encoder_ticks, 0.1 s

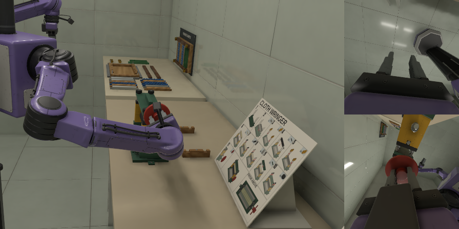R joints 104 143 65 105 16 -96 76, 260 -501 206, 71 71 0, -61 61 -50, 31. L joints 101 62 102 102 -24 -143 -125, 479 300 302, 0 0 -100, -68 -74 0, 43. Torso joints 757. Base. Camera -673 -1145 605, 80 51 -32, 56 -83 8
3229,3680,2787,3238,2233,958,2909,31,3196,2752,3214,3205,1774,426,630,43,757,0,0,2048

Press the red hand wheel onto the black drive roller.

3207,3611,2656,3160,2275,964,2751,0,3196,2752,3214,3204,1774,425,630,43,757,0,0,2048
